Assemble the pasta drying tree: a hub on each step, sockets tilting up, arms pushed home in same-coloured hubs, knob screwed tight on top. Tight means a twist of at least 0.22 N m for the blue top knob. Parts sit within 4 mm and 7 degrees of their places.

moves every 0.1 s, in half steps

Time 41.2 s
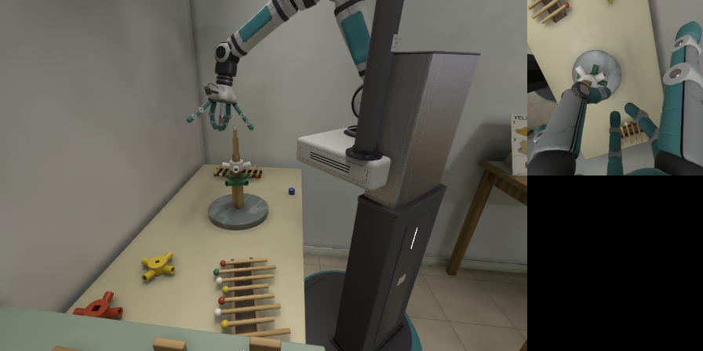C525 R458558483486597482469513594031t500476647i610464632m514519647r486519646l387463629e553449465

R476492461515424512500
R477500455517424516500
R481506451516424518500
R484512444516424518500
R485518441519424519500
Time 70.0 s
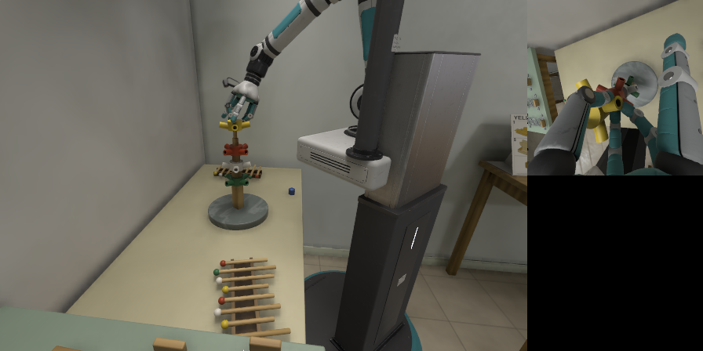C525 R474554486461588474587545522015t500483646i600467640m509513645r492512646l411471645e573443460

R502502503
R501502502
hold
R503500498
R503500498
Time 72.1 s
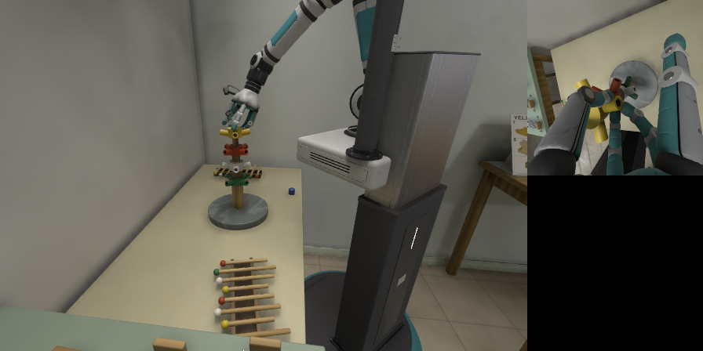C525 R474561486461588473587545522015t500483646i600467640m509513645r492511646l411471645e569444463

R503506501
hold
hold
Rt500518489m495489494r503485492
R503500501498500501500t500501500m500499500r500499500
Rt500499500m501500500r499500500
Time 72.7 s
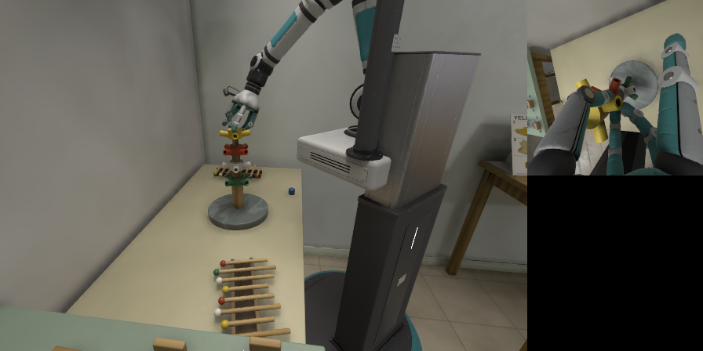C525 R474562486461588473586545522016t500482646i600467640m509513646r492512646l411471645e569444463

Rm501500500r499500500
Rt500500499m501500500r499500500
R503496501t500500499m502501500r499501500
R507488503t500496499i501500499m504504499r496504499l498500499
R511478507501500502500t500494499i507498495m506507500r494508499l488496493
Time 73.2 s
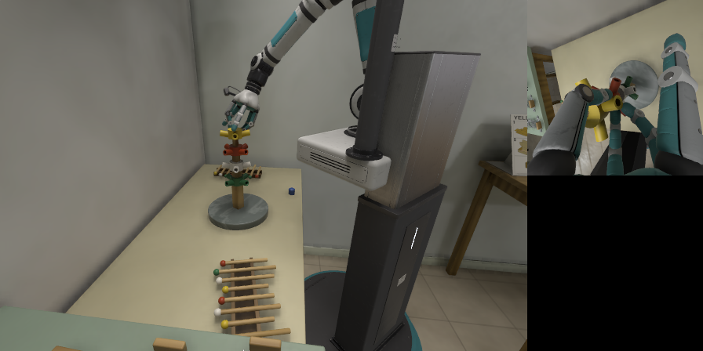C525 R475562486461588473586545522020t500479647i600467640m510515646r491514646l411471645e569444463

R519462512r494507500l484495490
R525450513t500498500i509497493m503503501r497504501l484495490
R522456512i507498494m501501501l488496491
R515470509t500501501i506498495l491497493
R508486505i504499496l494498495
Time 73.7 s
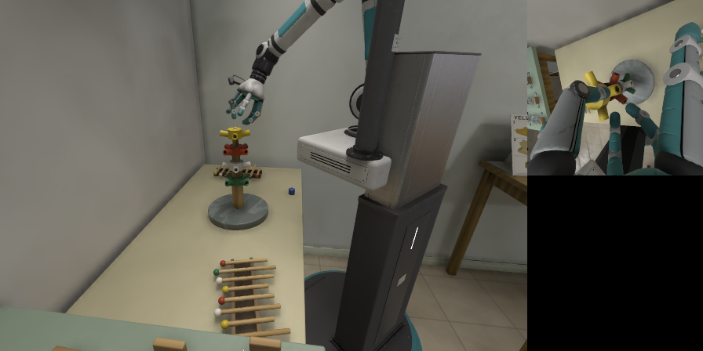C525 R479551490460588473586546522034t500475646i610464632m515521646r485520646l391465633e577442459

R504494500i503499497
hold
hold
R505498492502496499500t500502500m499499500r501499500
R504496481506490499500t500506500m497496500r503496500
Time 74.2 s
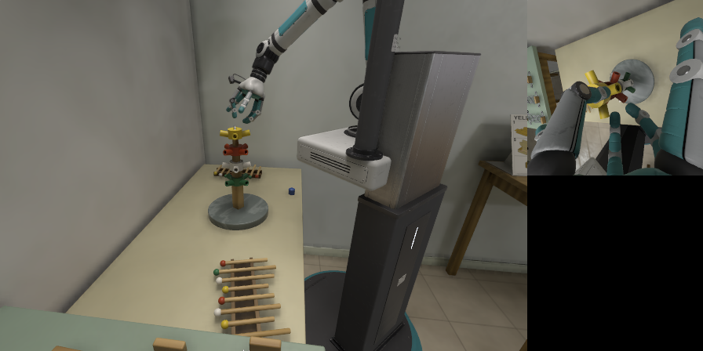C525 R480551489461588473586545523033t500475647i612464630m515520646r485520646l387464630e577442459

R507490462512484500500
R511486446514476500500t500506500m497496500r503496500
R516482427517468501500m497496500r503496500
R517482414521462499500t500503498m498498499r502498499
R516488412520462497500t500511494i496501503m494492495r506492495l502501502
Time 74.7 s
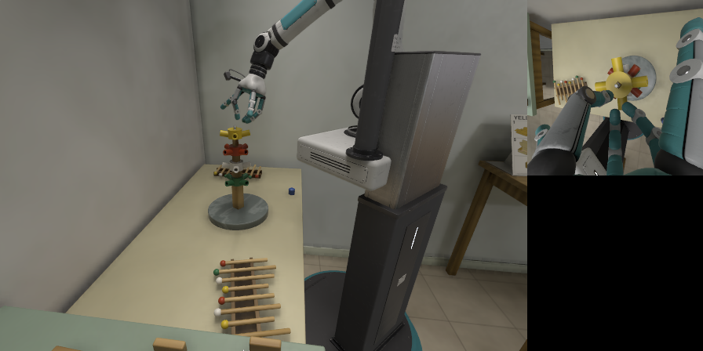C525 R482548473467592478577539550020t500483647i612464630m511515647r489515647l387464630e586442453

R514496416515464498500t500501500i500500499m499498500r501499500l500500499
R510510418508466495500t500504498i499500501m498497498r502497498l501500500
R508524415505466492500t500506497i497501503m496495497r504494497l503501502
R504542412501468490500t500496502i502499499m501502502r499502502l498499499
R501554415495472489500m502503503
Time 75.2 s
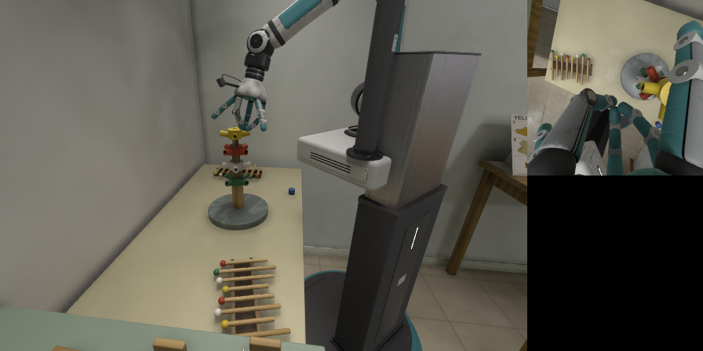C525 R485553450480595478559530575005t500491643i610464632m507510643r493509644l390464631e585442453

R498570414490474487500i503499497r497505503
R497582415488476489500
R498590417490476487500
R498594417493476488500
R497598419497476492500
